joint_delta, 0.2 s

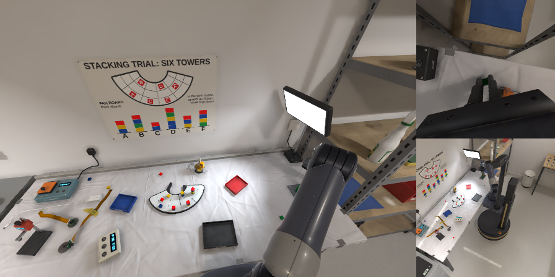R joints 47 70 47 -5 46 18, 518 -509 34, 15 -26 -95, -88 -48 -1, 14. Torso joints 470. Base. Head -8 38. Camera 27 139 759, 78 -11 -62, -14 -99 0

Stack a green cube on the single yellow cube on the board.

R468474520488509538486
